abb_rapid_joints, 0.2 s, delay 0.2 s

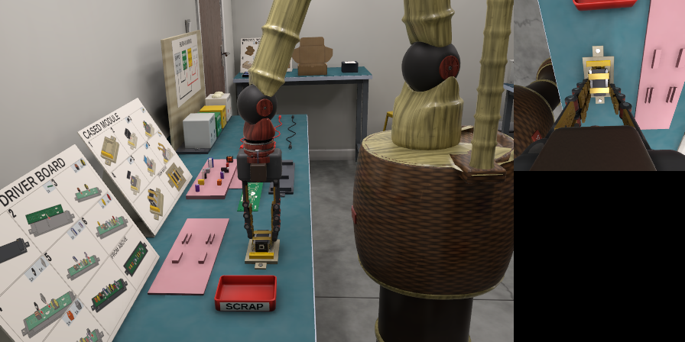R joints -25 9 43 105 1 23 -63, 432 188 872, 0 0 -100, 100 -5 0, 39. Torso joints 261. Camera 394 1150 1339, 4 -94 -33, -100 -3 -4
MoveAbsJ [-24.8,9.3,43.1,104.6,0.9,22.7,-63.1], vmax, fine, tool0;
g_MoveTo 39.3;
Set_torso [260.8];

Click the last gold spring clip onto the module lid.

MoveAbsJ [-24.7,9.8,43.3,104.3,0.8,22.3,-63.1], vmax, fine, tool0;
g_MoveTo 30.4;
